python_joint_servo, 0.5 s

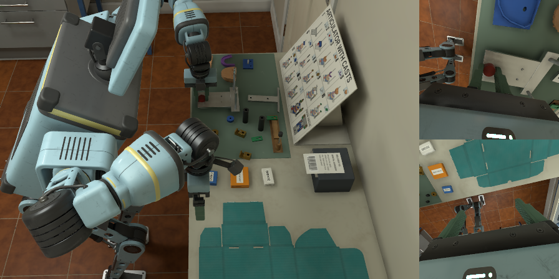R joints 26 127 28 119 132 -87 40, 375 -328 277, 0 0 -100, 0 -100 0, 110. L joints 138 58 -116 135 -93 75 -15, 380 241 26, 2 1 -100, 100 -1 2, 25. Torso joints 341. Base. Camera 397 -911 1206, 0 63 -78, 100 -2 -1
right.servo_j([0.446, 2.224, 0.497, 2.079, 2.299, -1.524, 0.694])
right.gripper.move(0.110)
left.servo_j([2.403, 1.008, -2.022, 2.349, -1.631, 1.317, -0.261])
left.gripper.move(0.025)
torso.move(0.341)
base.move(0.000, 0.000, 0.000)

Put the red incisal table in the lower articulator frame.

left.gripper.move(0.040)
